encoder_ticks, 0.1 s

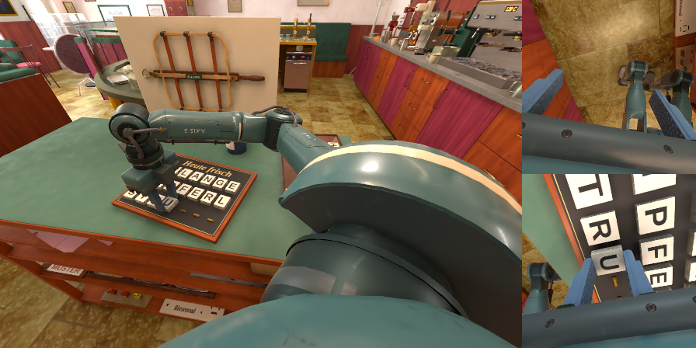R joints 75 45 -70 101 -98 101 39, 468 -211 40, -1 0 -100, 25 -97 -1, 36. L joints 4 111 16 124 119 -94 37, 309 349 190, 0 0 -100, 0 -100 0, 110. Torso joints 266. Base. Head -55 40. Camera 78 -70 412, 44 -63 -64, -82 -57 0
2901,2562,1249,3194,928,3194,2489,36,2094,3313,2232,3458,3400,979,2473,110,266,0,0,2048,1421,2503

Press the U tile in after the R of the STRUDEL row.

2886,2562,1242,3192,915,3179,2486,27,2089,3316,2233,3456,3400,981,2472,110,266,0,0,2048,1421,2503
